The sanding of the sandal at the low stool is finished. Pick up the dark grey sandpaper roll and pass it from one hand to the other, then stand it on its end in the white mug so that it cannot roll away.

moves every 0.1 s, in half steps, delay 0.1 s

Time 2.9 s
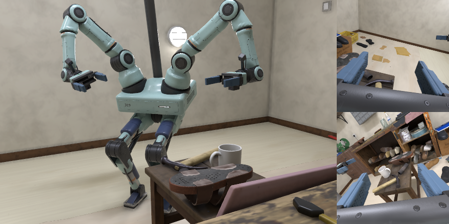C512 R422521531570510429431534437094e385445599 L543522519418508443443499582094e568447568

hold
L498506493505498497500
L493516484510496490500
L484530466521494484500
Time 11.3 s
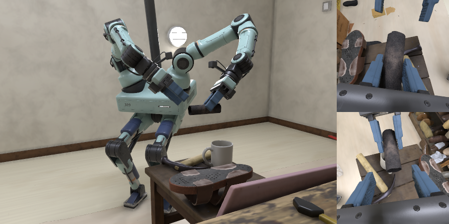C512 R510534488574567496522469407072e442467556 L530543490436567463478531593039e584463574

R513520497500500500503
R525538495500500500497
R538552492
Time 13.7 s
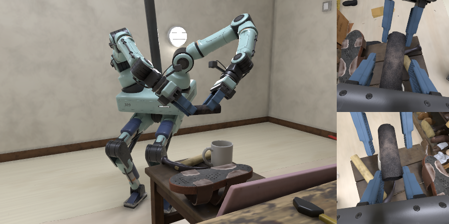C512 R518545487574567496522470407039e448477553 L530543490436568463478530593065e583463573

L510492503500500500515
R500500500 L527478511
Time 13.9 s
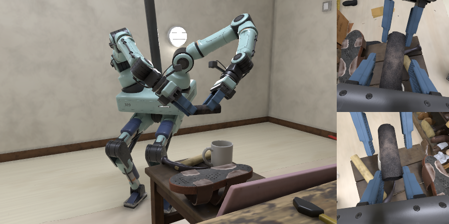C512 R518545487574567496522470407039e448477553 L530543490436568463478530593080e583463574

R504496501496498502500 L554464516
R510492500492494504500 L583454518e510488552
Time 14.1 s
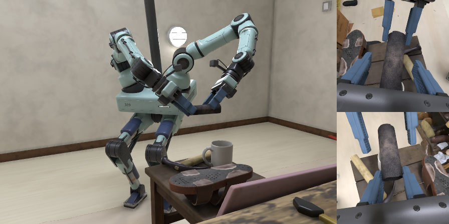C512 R518545487574567496522470407039e448477553 L532541491436568463478530593080e583463574

R517488501484488510500 L604450515
R519490502476480517500 L618452511
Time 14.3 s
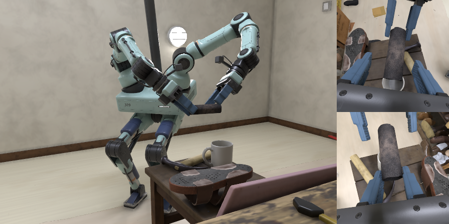C512 R519544487574567495524468408039e448477553 L538538492436568463478530593080e584461578

R522492502468476520500 L619458506
R522492502465472523500 L612466501
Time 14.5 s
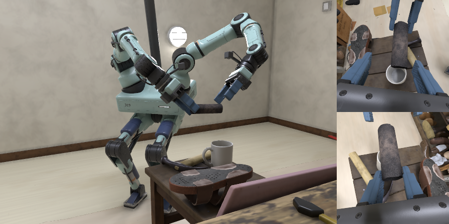C512 R521543487570571494532462413039e451476554 L549533493436568463478530593080e585461583

R522494502463470524500 L597474499
R523494500463470524500 L577482498
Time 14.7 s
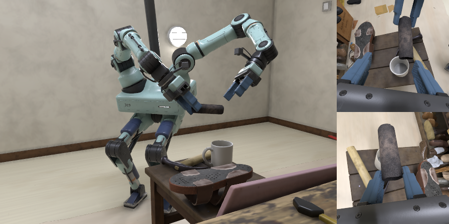C512 R522543487567574493538457418039e452475555 L556531493436568463478530593080e586462583

R526494503463470524500 L552488496
R527494501464470525500 L530494498
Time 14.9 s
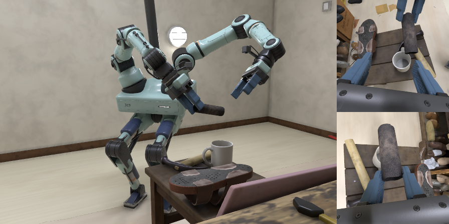C512 R524542487562578490550451428039e456473557 L563530493436567463478530593080e586463583

R529494503464470525500
R530494501464470525500
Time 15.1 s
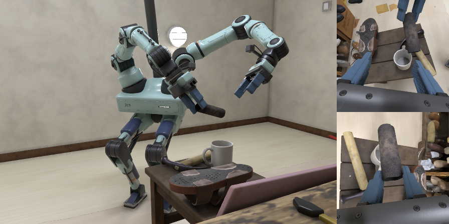C512 R526542487559580488556449435039e458472557 L564529493436567463478530593080e586464583

R530494501463470524500
R530494501463470524500
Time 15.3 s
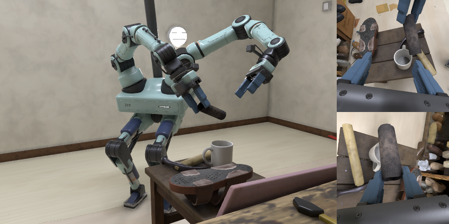C512 R528542488554583485565448445039e461472559 L564529493436567463478530593080e587464583

R530496501463470524500
R530498501463470524500
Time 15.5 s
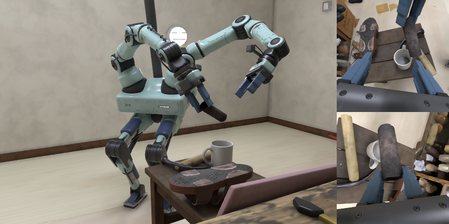C512 R531541488549585480574447458039e465470561 L564529493436568463478530593080e587464583

R530498501461470525500
R530498501461470525500
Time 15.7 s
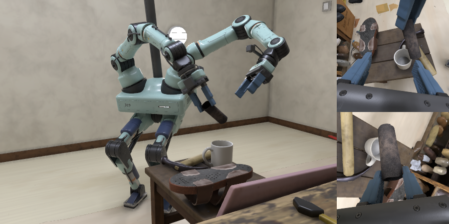C512 R533541488547585476578448467039e467470562 L564529493436568463478530593080e587464583

R531498500461470525500
R531500500464470525500
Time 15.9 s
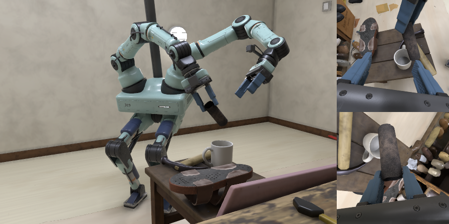C512 R535541488543586471584450478039e470469564 L564529493436568463478530593080e587464583

R530500501464470525500
R528500500464470525500
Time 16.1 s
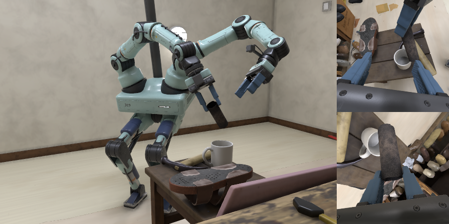C512 R538541488539585465589456493039e474468567 L564529493436568463478530593080e587464583

R528500500463470524500
R526502500463470524500
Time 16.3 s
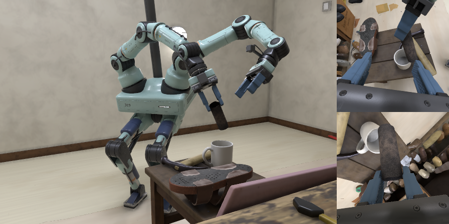C512 R540541488537584460592462504039e477468569 L564529493436568463478530593080e587464583

R524504499463470524500
R523504500463470524500
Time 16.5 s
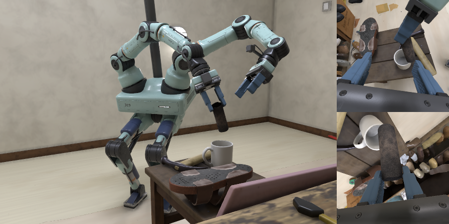C512 R542541488535583456593467512039e478468570 L564529493436568463478530593080e587464583

R521506499464468525500
R520506498464470525500
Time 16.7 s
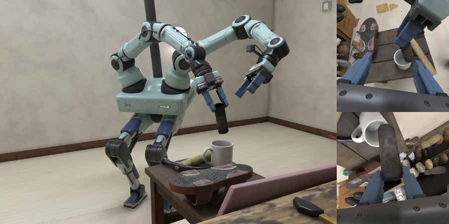C512 R544542488534579449594476525039e482467573 L564529493436568463478530593080e587464583

R517508498465470523500
R514506499467474522500
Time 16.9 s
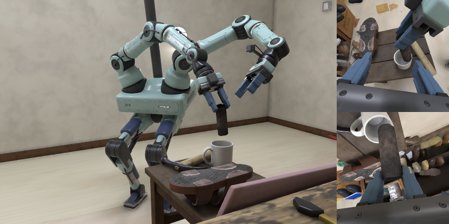C512 R545543487533577445593485535039e484468574 L564529493436568463478530593080e587464583

R511506499472478519500
R508504499479482514500
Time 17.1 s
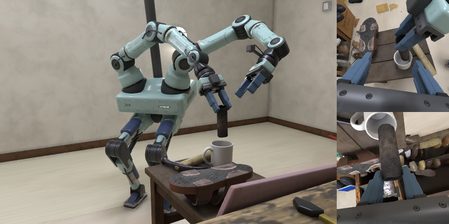C512 R546543487533574442591492540039e485468575 L564529493436568463478530593080e587464583

R504504498484488510500
hold
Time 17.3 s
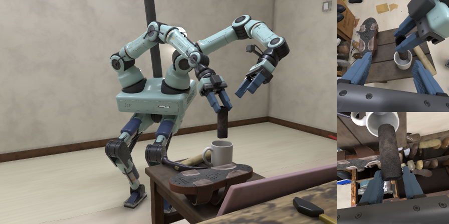C512 R547543487533572439589498545039e488468577 L564529493436568463478530593080e587464583

hold
R500500500
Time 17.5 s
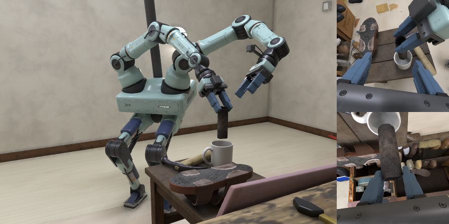C512 R547544487532571438589500546039e488468578 L564529493436568463478530593080e587464583

hold
hold
R500520500
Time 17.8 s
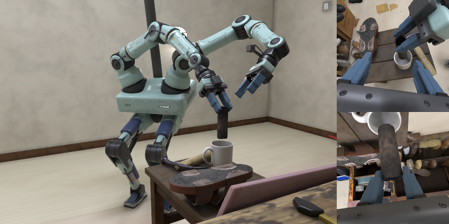C512 R547544487532571437589500546039e488468578 L564529493436568463478530593080e587464583

R498542499
R497568497
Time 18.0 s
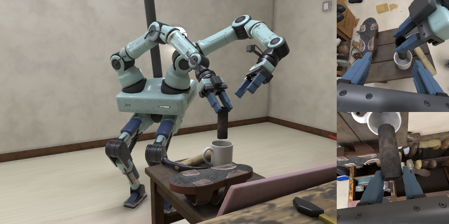C512 R547546487533571438589500546039e489469578 L564529493436568463478530593080e587464583

R497584497
R498592499
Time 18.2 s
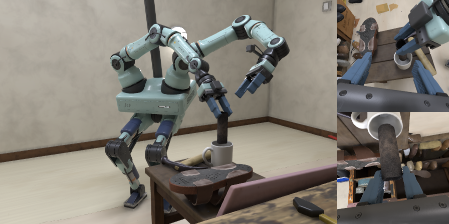C512 R547550487532571438589500546039e489471577 L564529493436568463478530593080e587464583

R497594500
R499584502
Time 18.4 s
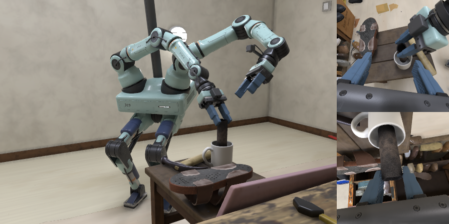C512 R547559487532571438589500546039e491478576 L564529493436568463478530593080e587464583

R499572502
R500556500
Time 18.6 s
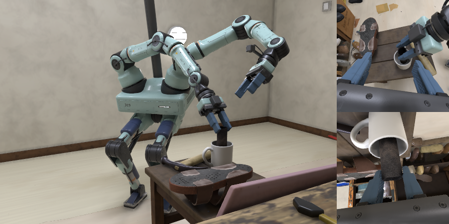C512 R547563487533571438589500546039e492480576 L564529493436568463478530593080e586464583

R500542500
R500528500
